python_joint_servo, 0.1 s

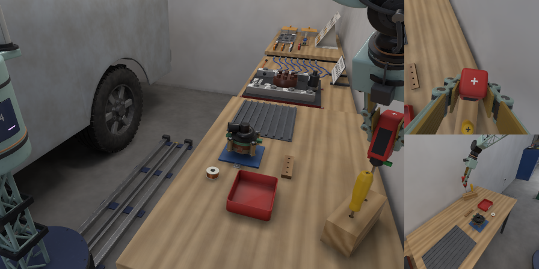R joints 2 70 43 33 57 -80, 1190 122 256, 25 45 -86, 89 -46 1, 41. Torso joints 333. Base. Camera 985 -551 568, -28 83 -49, 94 33 2
arm.servo_j([0.029, 1.218, 0.743, 0.581, 0.998, -1.397])
arm.gripper.move(0.041)
torso.move(0.333)
base.move(0.000, 0.000, 0.000)

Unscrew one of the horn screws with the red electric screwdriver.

arm.servo_j([0.018, 1.124, 0.939, 0.616, 0.918, -1.455])
arm.gripper.move(0.032)
